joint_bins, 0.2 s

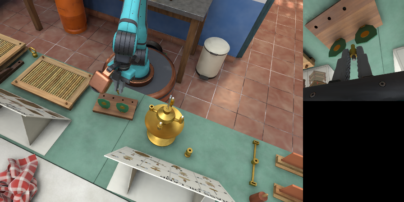R joints -15 -10 116 -7 61 26, 581 113 152, 25 -5 -97, 15 99 -1, 13. Camera 1095 395 890, -56 -14 -81, -34 94 8

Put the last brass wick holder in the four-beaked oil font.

116 134 113 135 135 100 1
